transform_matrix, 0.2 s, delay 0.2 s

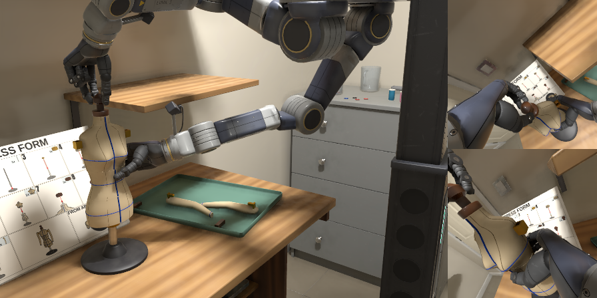R 498 384 217, 18 92 -34, 98 -19 0, 54, tips 15 10 124, 21 79 126, 4 79 125, -12 80 122, -27 76 109. L 499 395 392, 0 0 -100, -98 21 0, 21, tips 23 -27 124, 25 -67 126, 6 -60 124, -10 -43 56, -22 -42 51. Base. Camera -227 1043 560, 51 -81 -30, -85 -52 -3
right matrix: 0.063 0.982 0.178 0.498 0.338 -0.189 0.922 0.384 0.939 0.002 -0.344 0.217; gripper: 0.054; thumb: 0.015 0.010 0.124; index: 0.021 0.079 0.126; middle: 0.004 0.079 0.125; ring: -0.012 0.080 0.122; little: -0.027 0.076 0.109
left matrix: -0.205 -0.979 0.002 0.499 -0.979 0.205 -0.003 0.395 0.002 -0.003 -1.000 0.392; gripper: 0.021; thumb: 0.023 -0.027 0.124; index: 0.025 -0.067 0.126; middle: 0.006 -0.060 0.124; ring: -0.010 -0.043 0.056; little: -0.022 -0.042 0.051
base: 0.000 0.000 0.000

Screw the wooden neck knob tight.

right matrix: 0.062 0.983 0.175 0.498 0.336 -0.186 0.923 0.386 0.940 0.002 -0.342 0.218; gripper: 0.039; thumb: 0.017 0.041 0.118; index: 0.021 0.063 0.123; middle: 0.005 0.071 0.124; ring: -0.012 0.076 0.121; little: -0.027 0.074 0.109
left matrix: -0.204 -0.979 0.001 0.499 -0.979 0.204 -0.004 0.395 0.004 -0.002 -1.000 0.391; gripper: 0.040; thumb: 0.018 -0.020 0.124; index: 0.024 -0.075 0.125; middle: 0.006 -0.076 0.124; ring: -0.010 -0.042 0.060; little: -0.022 -0.041 0.054
